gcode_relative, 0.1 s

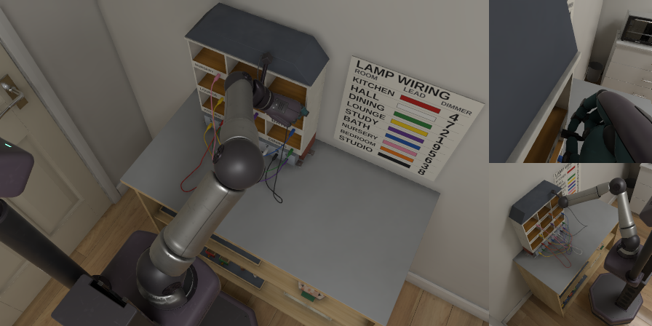R 655 -41 305, 50 1 -87, 2 -100 0, 0, tips 14 35 106, 19 56 108, 7 45 63, -11 44 56, -22 42 51. Base. Camera -88 -370 1327, 43 30 -85, 51 -86 -5

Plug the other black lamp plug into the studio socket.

G91 G1 X0.4 Y0.1 Z-0.2
